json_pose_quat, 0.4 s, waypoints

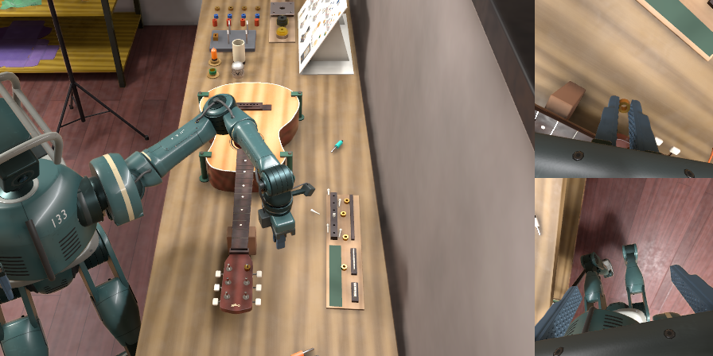R 324 -140 1132, 0 0 -100, 0 -100 0, 110. L 311 518 923, 0 1 -100, 98 -18 -1, 13. Base. Camera 1218 14 2132, -64 34 -69, 48 88 -2
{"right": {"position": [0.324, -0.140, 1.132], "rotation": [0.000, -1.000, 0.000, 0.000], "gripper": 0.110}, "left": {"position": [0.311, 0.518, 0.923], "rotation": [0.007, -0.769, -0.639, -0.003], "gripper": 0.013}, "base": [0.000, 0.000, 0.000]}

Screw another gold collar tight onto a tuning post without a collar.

{"left": {"position": [0.306, 0.423, 0.937], "rotation": [0.005, -0.577, -0.817, 0.001], "gripper": 0.008}}
